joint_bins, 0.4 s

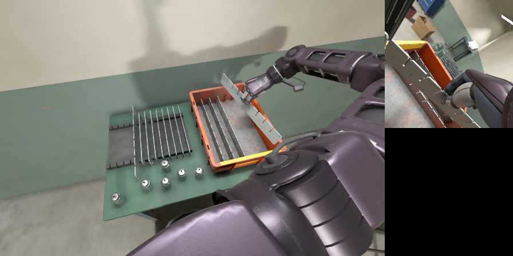R joints 23 95 -49 80 146 -66 -118, 355 -461 204, 22 3 -97, 18 98 7, 0, tips 13 34 105, 20 45 106, 6 46 105, -9 36 47, -18 35 43. Torso joints 770. Base. Head -33 56. Camera 110 -43 659, 47 -30 -83, -55 -84 0

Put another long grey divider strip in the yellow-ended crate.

124 116 127 124 112 139 134 0 128 128 128 128 128 128 128 128 128 128 128 128 128 128 128 128 128 128 128 128 128
